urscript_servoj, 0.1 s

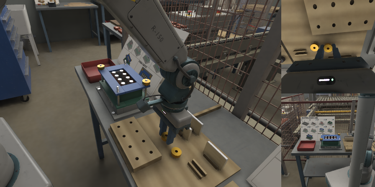R joints 42 31 13 110 -10 42 -2, 464 -252 32, -1 1 -100, 37 93 1, 27. Torso joints 504. Base. Camera 143 -404 427, 64 51 -57, 64 -76 3
servoj([0.7393, 0.5334, 0.2277, 1.9118, -0.1659, 0.7253, -0.0378])
rq_move(193)
set_torso([0.504])
set_base([0.000, 0.000, 0.0000])

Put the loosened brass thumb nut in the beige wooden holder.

servoj([0.7322, 0.5551, 0.2204, 1.9191, -0.1726, 0.6952, -0.0311])
rq_move(213)
set_base([0.000, 0.000, -0.0001])
